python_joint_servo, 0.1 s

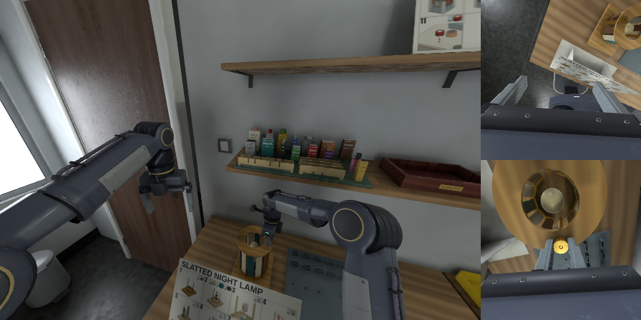R joints -7 42 3 79 -25 64 -39, 551 -157 980, 0 0 -100, 87 -49 0, 22. L joints -20 19 1 63 -20 104 17, 457 186 1260, 0 0 -100, 0 -100 0, 110. Torso joints 544. Base. Camera 66 -5 1592, 91 -5 -41, -5 -100 0
right.servo_j([-0.129, 0.739, 0.055, 1.378, -0.429, 1.119, -0.685])
right.gripper.move(0.022)
left.servo_j([-0.349, 0.337, 0.018, 1.099, -0.343, 1.820, 0.300])
left.gripper.move(0.110)
torso.move(0.544)
base.move(0.000, 0.000, 0.000)

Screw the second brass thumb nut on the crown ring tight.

right.servo_j([-0.142, 0.739, 0.034, 1.377, -0.414, 1.118, -0.603])
right.gripper.move(0.013)
